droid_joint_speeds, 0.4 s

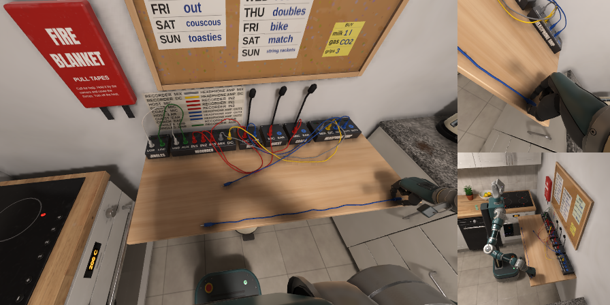R joints -41 52 50 84 78 -53 -43, 299 -659 940, 0 -18 -98, 100 1 0, 5, tips 15 32 124, 15 61 125, 7 43 74, -10 40 66, -22 39 60. Torso joints 812. Base. Head -7 52. Camera 125 -15 1527, 62 -7 -78, -12 -99 0

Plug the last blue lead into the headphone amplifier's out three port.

[0.00, 0.00, 0.00, 0.00, 0.00, 0.00, 0.00, 1.00, 0.000, 0.010, 0.000, 0.002, -0.010, 0.000, 0.000, 0.000, 0.000, 0.000, 0.000, 0.000, 0.000, 0.000, 0.000, 0.000, 0.000, 0.000, 0.000, 0.00, 0.00]
